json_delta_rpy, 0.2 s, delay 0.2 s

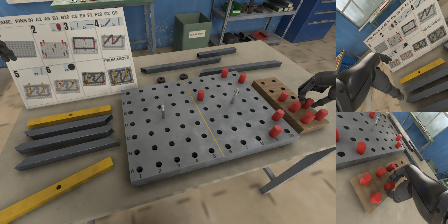R 528 -486 56, 0 -1 -100, 70 71 0, 16, tips 15 32 123, 24 63 125, 6 62 124, -10 40 60, -21 39 54. L 458 388 233, 0 0 -100, -96 -29 0, 96, tips 15 12 123, 23 -106 124, 6 -106 125, -10 -41 66, -22 -39 60. Base. Head 0 41. Camera 142 -1 438, 67 0 -75, 0 -100 0

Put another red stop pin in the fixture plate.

{"right": {"position": {"x": -0.2, "y": 0.6, "z": 21.3}, "grip": 0.01, "ring": {"ring_x": 0.1, "ring_y": 0.7, "ring_z": -1.4}, "little": {"little_x": -0.4, "little_y": 0.8, "little_z": -1.8}}}
